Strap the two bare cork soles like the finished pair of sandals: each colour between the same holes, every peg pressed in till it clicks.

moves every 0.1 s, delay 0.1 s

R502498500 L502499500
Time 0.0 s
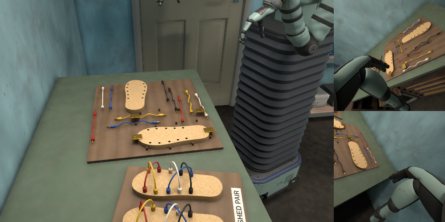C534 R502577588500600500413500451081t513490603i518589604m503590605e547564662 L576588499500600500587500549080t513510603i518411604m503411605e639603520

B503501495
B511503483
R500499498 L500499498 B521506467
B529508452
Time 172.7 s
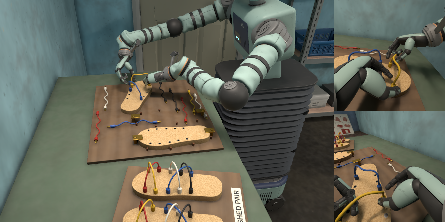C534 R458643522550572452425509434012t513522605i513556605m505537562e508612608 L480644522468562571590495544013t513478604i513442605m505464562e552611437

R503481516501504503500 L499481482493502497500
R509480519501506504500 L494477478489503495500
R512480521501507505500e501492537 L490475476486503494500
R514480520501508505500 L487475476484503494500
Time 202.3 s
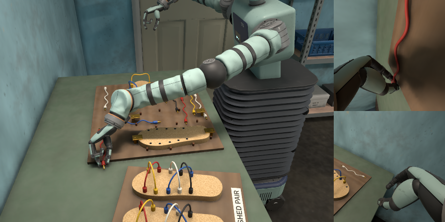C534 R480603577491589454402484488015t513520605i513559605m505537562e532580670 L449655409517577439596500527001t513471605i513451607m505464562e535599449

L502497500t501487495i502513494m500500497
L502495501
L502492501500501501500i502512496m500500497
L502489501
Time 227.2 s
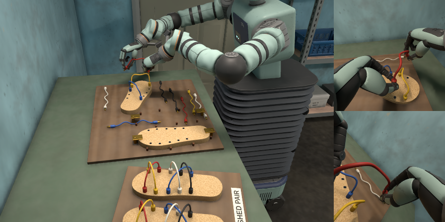C534 R455630527476593471416465458000t513529604i513548605m505537560e508608620 L480628516482580558589488545001t513470604i513452606m505462553e546589437

hold
Rm500500497
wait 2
Rt502512496m500500498
hold
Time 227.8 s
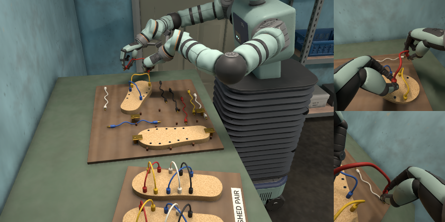C534 R455630527476593471416465458000t512529604i513548605m506537555e508608620 L480628516482580558589488545001t513470604i513452606m505462553e546589437

hold
R502499501499499498500m500501498 L501500501500500501500
R503501502498498495500 L501502501500500502500
R504504503495496491500 L502505501501500503500
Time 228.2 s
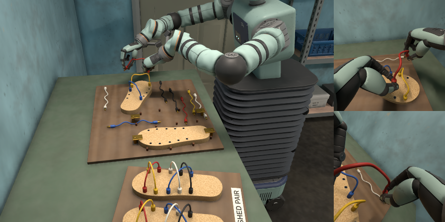C534 R456630527480593469416467457001t513529604i513548605m506538553e508608621 L479629516481579558589489545001t513470604i513452606m505462553e546590437

R504506503493494487500 L502508500502500504500
R504507502492493485500 L501509500502500505500
R505507502492494485500 L501510500502500505500
R505508503492494485500 L502510500502500505500
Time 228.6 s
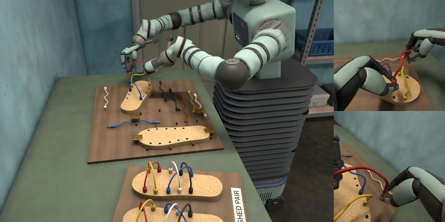C534 R458634527503591458414481452001t513529604i513548605m506538553e509608624 L479633516476576560589494544001t513470604i513452606m505462553e549595435

R505508503492494484500 L502510500503500505500e505512498
R505508503493495484500 L502510501503500506500e505512499
R505509503493496484500 L502509500502500506500
R505509502494497486500 L502510500502500504500
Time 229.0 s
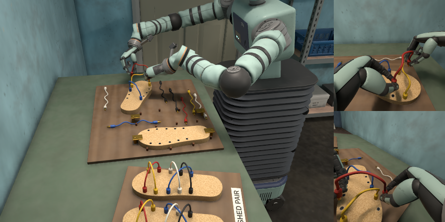C534 R460638528528581449415496447001t513529604i513548605m506538553e509611624 L480638516469571563590499544001t513470604i513452606m505462553e551600434

R505510502495498488500 L502511501502500503500
R504509502497499493500 L501510501501500502500
R502508501499500497500 L501507500
R501504501 L501503500500500501500
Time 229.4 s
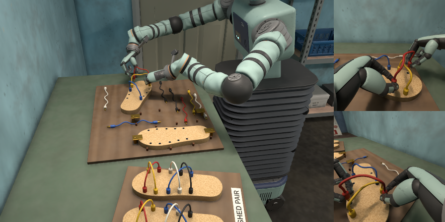C534 R462643528539575446416504445001t513529604i513548605m506538553e511614623 L480643516468569564590501544001t513470604i513452606m505462553e553605434

hold
R502499501 L501499500
hold
hold
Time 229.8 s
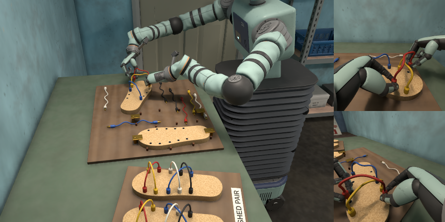C534 R462643529539575446416504446001t513529604i513548605m506538553e511614623 L480643516467569564590502544001t513470604i513452606m505462553e553606434

R501498500
hold
R501499501 L501500501
R502501501499499500500 L501501501
R502503500 L501502501
R501504500500500499500 L501503501
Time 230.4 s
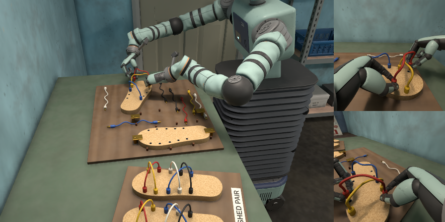C534 R462644528539574446417504445001t513529604i513548605m506538553e511615623 L480644516467569564590502544001t513470604i513452606m505462553e553606435

R501504501501500498500 L501504501501500501500
R501503501501500497500 L502504501
R500501500500500496500 L502502500501500501500
R500501501500500497500 L501501500502500501500
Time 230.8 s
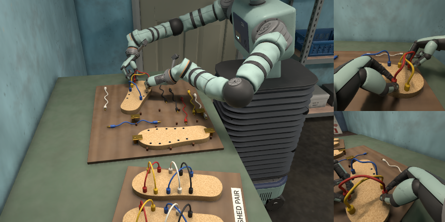C534 R462646528543573447417508445001t513529604i513548605m506538553e511615621 L480646516466568565590502544001t513470604i513452606m505462553e554609435

L501501500501500501500
L501500501
hold
hold
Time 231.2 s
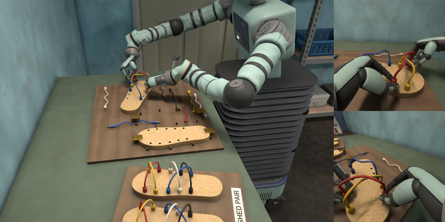C534 R462646528543573447417509445001t513529604i513548605m506538553e511616621 L480647516466567566590502544001t514470604i513452606m505462553e555609434

R501500501 L501500501
R501501501 L501502501
R501502500 L501503500t499489496i502513495
R501503500 L501503500
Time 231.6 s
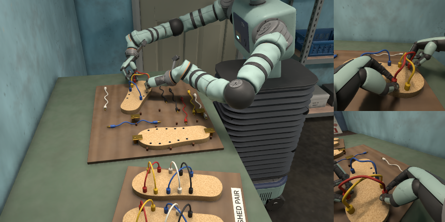C534 R462647528543573447417509445001t514529604i513548605m506538553e511616620 L480647516466567566590503544001t514470604i513452606m505462553e555610435

R501502501t500513496i502488496 L501502500
L501502501
hold
hold
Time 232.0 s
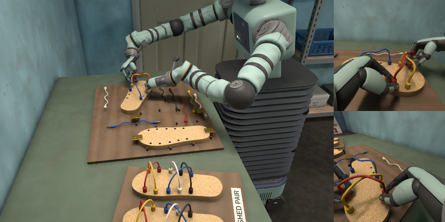C534 R462648528543573447417509445001t514529605i513548606m506538553e511616620 L480648516466567566590503544001t514470604i513452606m505462553e555610435

Rt499510497i502491497 Lt499492498i502510497
Rt500503499i501497499 Lt500497499i501503499
Rt500499500i500501500 Lt500501500i500499500
Rt500499500i499501500 L501500500t500501500i499499500
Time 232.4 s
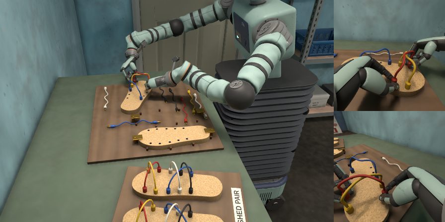C534 R462648529543573447417509445003t514528605i514549606m506538553e511616620 L480648516466567566590502544002t514471604i514451606m505462553e555610435

Rt500499500i499502500 Lt500502500i499498500
Rt500498500i499503500 Lt500502500i500498500
Rt500498500 Lt500502500
Li500498500m500500502
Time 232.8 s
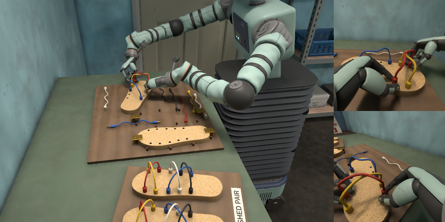C534 R462648528543573447417509445006t514526605i513551606m506538553e511616620 L480648515466567566590502544005t514474604i513449606m505462553e555610435

Ri500502500m500500502 Lt499500500
Rt499500500m500499506 Lt499500500m500501506
Rm500499504 Lm500500503
R501497501t499501500m500498504 L501497501m500502504
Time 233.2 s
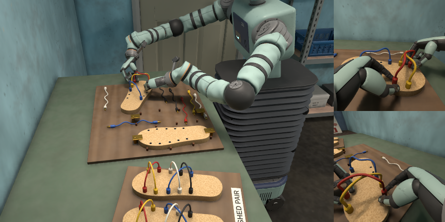C534 R462648528543573447417509445007t513525605i513553606m506537557e511616620 L480648515466567566590502544006t513474604i513447606m505463558e555610435

R501496500m500499503 L501496501m500501503
R501494500m500499503 L500494501m500501503
R501492500t499504500i500496500m500501504 L500492501t500497500i500505500m500499503
R502490500t500507500i501494500 L500490501t500495500i501507500
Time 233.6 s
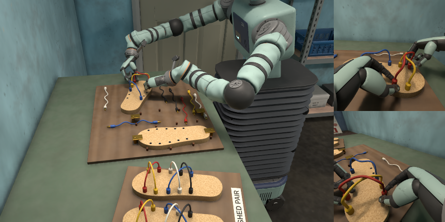C534 R462646528543573447417509445005t513526605i513553606m506536561e511615620 L480646516466567566590502544005t513474604i513448606m505464561e555609434

R502490500t500503500i501493500 L500489501i501507500e496492500
R501492500t501500499i501493499 L500492501t500499500i501506499e496493500
R501495500i501493499 L500495501t500492498i501510497m500500499
Rt501513496i502490496m500500499 Lt500491497i501510496m500500498
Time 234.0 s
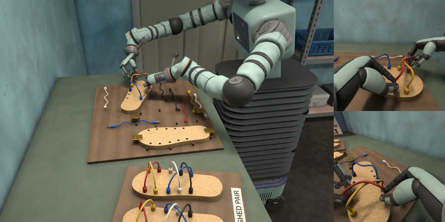C534 R462644528543573447417509445000t513529604i514545606m506537562e510614621 L479644516466567566590502544000t513470604i514455606m505463562e554607434

Rt502523492i503482491m500500497 Lt499499500i500502500m500500501
R501499501t503530486i505476485 L501500500t501492498i502509497m500500501
R500501502i504477486m500500497 L501502500t502482493i504519491m500500498
R500503502t501520491i503484491m500500497 L501504500t503472486i506529483
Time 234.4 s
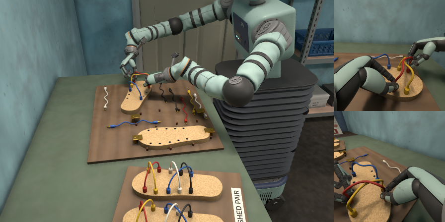C534 R462644528543573447417509445000t514533604i515541604m506537559e510614621 L479644516466567566590503544000t513469604i514455606m505463562e554607434

R499507502 L501507500t503474488i505527485
R499510502t502523490i504482490m500500497 L501510500t502480491i504522489m500500497
R499511502t502525488i504479488 L500511500t501485494i503517492
R499510501t503526487i505478487m500500497 L499508500t501490497i502512496m500500497
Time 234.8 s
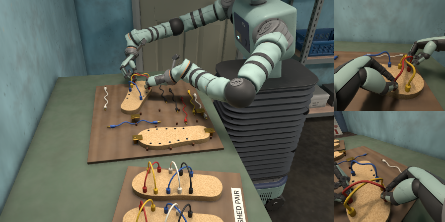C534 R461645528543572446417508445000t514534604i514542604m506537556e511615620 L480646515465566566590503544000t513468604i514455606m505463558e555609434

R499511501 L499508500t500493498i501509497m500500499
R499511501502500499500m500500498 L498508500m500500501
R499511501m500501498
Lt499490497i500508497
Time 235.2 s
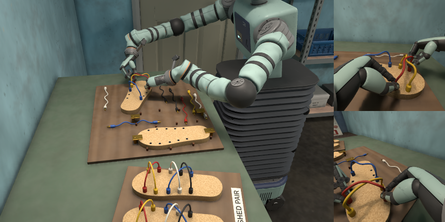C534 R461645528543572446417508445000t514533604i515541604m506537553e511616619 L480646515465566566590503544000t515470605i515457605m505463558e555609435

hold
hold
R499508501 L499505501
R499505501t502526487 L499503501m500500501
R500502501t501518492i502487493m500500502 L499500501t499494498i501503499m500500502
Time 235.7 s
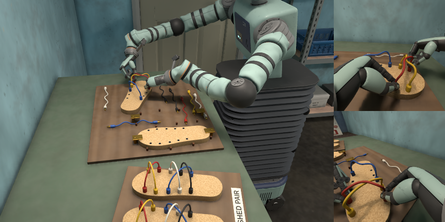C534 R461645528544572446417509445000t514533604i515541604m506538553e510615619 L479646515465566566590503544000t514470605i514457605m505463558e554609434

R500499501t499502498i499502499m500500505 L500498501t498502499i499491501m500500503
R500497501t498490500i498514501m500498507 L500498501t498507500i498487500m500500504
R500497501t498489500i498515501m500499507 L501498501t498507500i498486500
Rt499488501i499514501m500499504 L504493499t499506500i499488499
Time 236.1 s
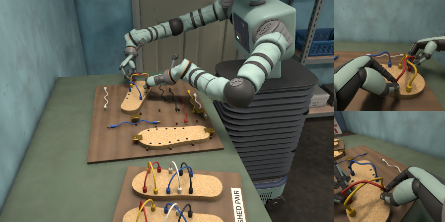C534 R461645528544573447417510445001t513529604i513549604m506536558e510615620 L479646515466567566590502544004t513474604i513450606m505463562e554608434

R503496501t500494501i500505501 L506489495i500495499
R502496502t500499500m499500502 L507481492498500499500t500501500
R500495503i500498500 L506472490495500497500i500501500e499470493
R497490505500500501500 L505464492492500495500e495461496
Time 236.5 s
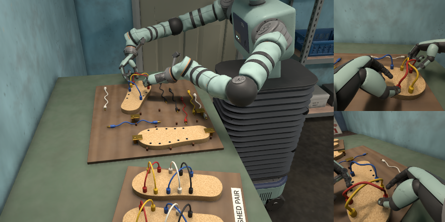C534 R461644529544573447417510445013t513521604i513558606m505536562e510614620 L481639512467569564590502544012t513478604i513443605m505463563e556600431

R495482508501500502500 L504459495490500494500e493458499
R495471509503500505500 L504458496490500494500e493462503
R496463509505499507500 L503462497491500494500
R497458507506499509500 L502473498494500496500
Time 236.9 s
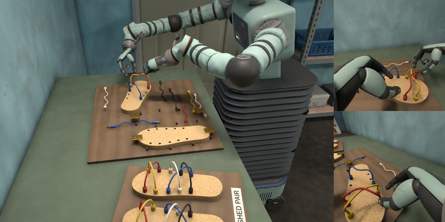C534 R458635532540577450417507445012t512522604i513557605m505536563e508606623 L482622509473580554590501544012t513478605i513443605m505463563e553583432

R498459505506500510500 L502485499496500498500
R498466503505500508500 L501493500498500499500
R499475503504500506500e496480500
R501486502
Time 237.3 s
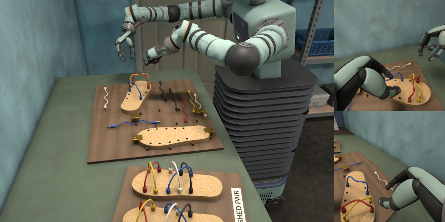C534 R456619534529585457417501445012t512522604i513557605m505536563e506596625 L483617508475583550590500544012t513478605i513443605m505463563e553580432

R501494501501500501500
hold
hold
hold
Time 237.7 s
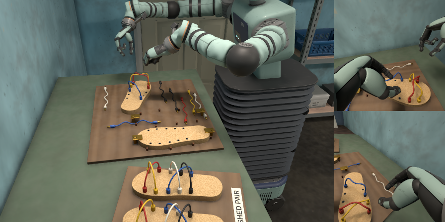C534 R456617534528587458417500445012t512522604i513557605m505536563e506594625 L483617508475583550590500544012t513478605i513443605m505463563e553580432

hold
R501500501
hold
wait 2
B499498503
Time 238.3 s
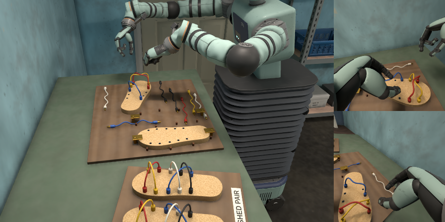C534 R456617534528586458417500445012t512522604i513557605m505536563e506595625 L483617508475583550590500544012t513478605i513443605m505463563e553580432

B498492512
B496482525
R502498503 B494473537
B492465548
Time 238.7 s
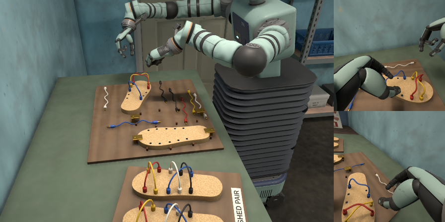C534 R459617530531587460421500439012t512522604i513557605m505536563e502595625 L487617506472583548586500551012t513478605i513443605m505463563e562580436

B490459557
B490454565
B490450570
B489447573
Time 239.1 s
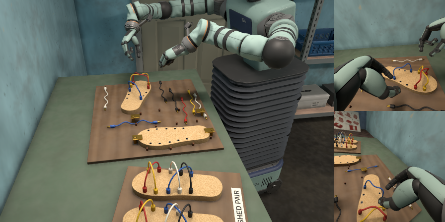C534 R468617521538587467434500425012t512522604i513557605m505536563e492595622 L501617504463583541575500566012t513478605i513443605m505463563e588580449

B489447574
B490449572
B490452567
B490457560
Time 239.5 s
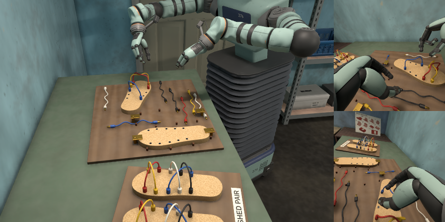C534 R480617515544586476453500412012t512522604i513557605m505536563e481595617 L516617504455583532558500581012t513478605i513443605m505463563e613580470

B492464551
B494471541
B495479530
B497488517
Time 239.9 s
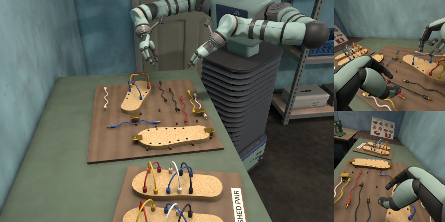C534 R488617511547586482465500406012t512522604i513557605m505536563e475595613 L524617506451583526547500588012t513478605i513443605m505463563e626580485

B499494508
B500492510
B500483521
B501472534
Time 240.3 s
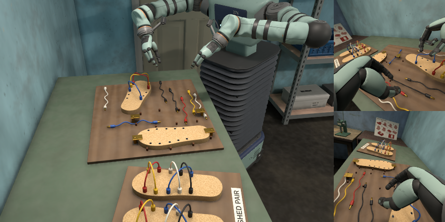C534 R491617509547587485469500405012t512522604i513557605m505536563e473595612 L528617505449583524543500590012t513478605i513443605m505463563e629580490

B501463546
B502455555
B503448563
B503444569
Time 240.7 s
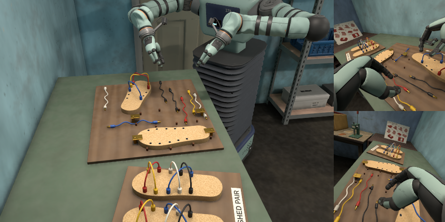C534 R495617506550586492485500401012t512522604i513557605m505536563e461595604 L532617509446583515527501596012t513478605i513443605m505463563e635580509

B503442573
B504441574
B504442571
B503445567
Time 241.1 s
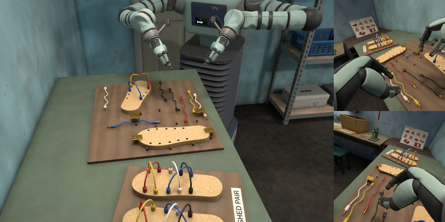C534 R504617503550586504508500400012t512522604i513557605m505536563e449595590 L539617513445583502505500600012t513478605i513443605m505463563e640580537

B503450562
B502457554
B501465543
B501474532
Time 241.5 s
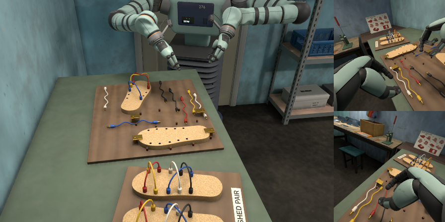C534 R510617501549586512524500403012t512522604i513557605m505536563e442595578 L543617518445583493488500599012t513478605i513443605m505463563e639580558

B501484520
hold
hold
hold
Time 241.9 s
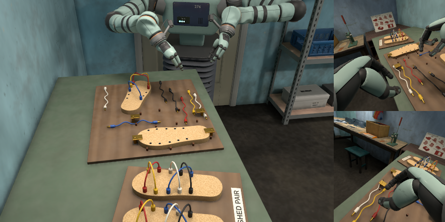C534 R512617501548586514528500404012t512522604i513557605m505536563e440595575 L544617518445583491485500599012t513478605i513443605m505463563e638580563

hold
hold
hold
hold
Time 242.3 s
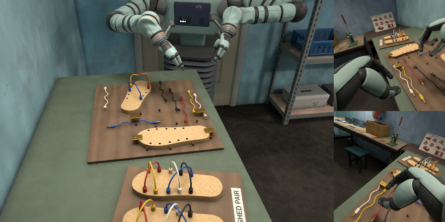C534 R512617501548586514528500404012t512522604i513557605m505536563e440595575 L545617519445583491485500599012t513478605i513443605m505463563e638580562

hold
R500498502 L500498501
R495497503499502501500 L497496498500502499500t500502500i500498500
R489496505499505503500 L493494495501504499500
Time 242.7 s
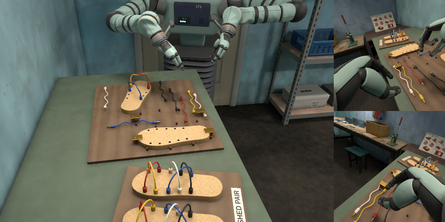C534 R511617501548587513526500404012t512522604i513557605m505536563e439594576 L544617518446584492486500599012t513479605i513443605m505463563e637580562

R480495508499509505500 L487491491502507498500
R473493510499513507500 L483488486502510497500
R470492511499515508500 L481487484503511497500
R469492511499515509500 L481486483503511496500
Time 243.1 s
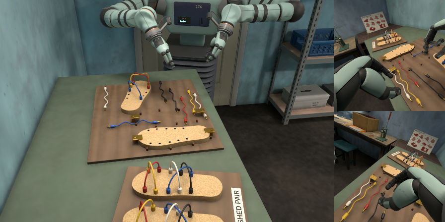C534 R500615504541591503508500400012t512522604i513557605m505536563e431589581 L538613512449586503500496600015t512480605i513442605m505463563e631579558

R469494511500515510500 L480485483502512496500
R469495511501516509500 L480486483501512496500
R468495511501516509500 L480486483501512496500
R468497511502516509500 L480486483502512496500
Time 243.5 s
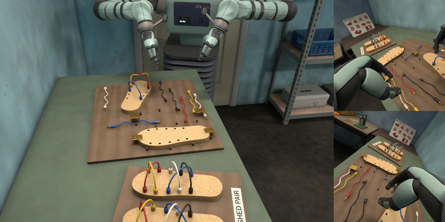C534 R485614508527596495484499401012t512522604i513557605m505536563e424582586 L529607504456589515518492598015t512480605i513442605m505463563e620577552

R469497511502516509500 L482487484501510496500
R469498511503515509500 L485489486500509497500
R469498511504515509500 L489491491500507498500
R469498510504516509500 L494494496500504499500
